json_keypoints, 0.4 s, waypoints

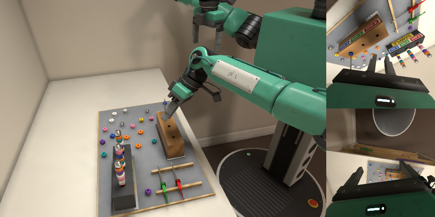R 332 -248 301, 1 1 -100, 0 100 1, 110. L 595 -117 154, 52 -19 -83, 77 51 37, 23. Camera 906 373 587, -42 -70 -57, -84 53 -3
{"right": {"points": [330.8, -248.6, 420.5, 331.5, -312.9, 300.1, 331.6, -182.9, 300.9]}, "left": {"points": [532.7, -93.9, 253.9, 612.1, -105.4, 162.0, 578.4, -127.7, 146.0]}}

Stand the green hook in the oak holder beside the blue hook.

{"right": {"points": [331.0, -248.7, 420.4, 331.6, -313.0, 300.1, 331.7, -183.0, 300.8]}, "left": {"points": [620.6, -73.6, 230.2, 673.6, -51.5, 122.6, 631.7, -50.0, 111.0]}}
